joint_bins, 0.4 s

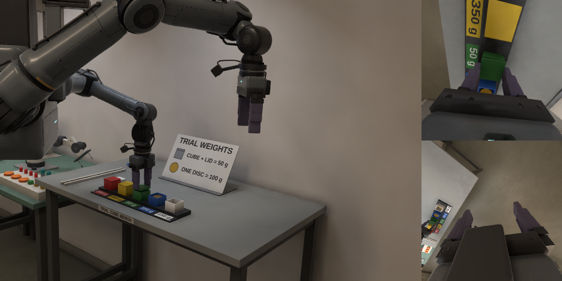R joints 133 6 -135 64 -78 54 136, 590 -152 419, 0 0 -100, 0 -100 0, 94. L joints 79 82 -100 115 -72 -10 73, 345 440 71, 0 0 -100, 75 66 0, 49. Torso joints 479. Base. Camera 291 -1176 595, 19 96 -20, 98 -19 5

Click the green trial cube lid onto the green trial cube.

128 128 128 128 128 128 128 255 124 126 126 125 134 126 127 105 128 128 128 128
